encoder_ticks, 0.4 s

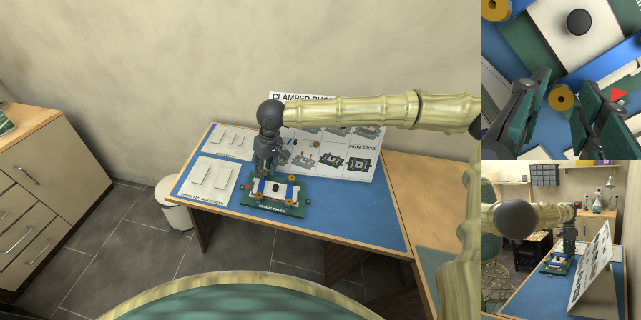R joints 101 41 75 119 -87 -79 -128, 622 -89 68, 0 0 -100, -42 91 0, 33. Torso joints 551. Base. Head 0 46. Camera 131 -1 621, 70 0 -72, 0 -100 0
3195,2519,2900,3407,1063,1145,591,33,551,0,0,2048,2048,2568

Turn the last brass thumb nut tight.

3188,2521,2910,3408,1060,1138,232,33,551,0,0,2048,2048,2568
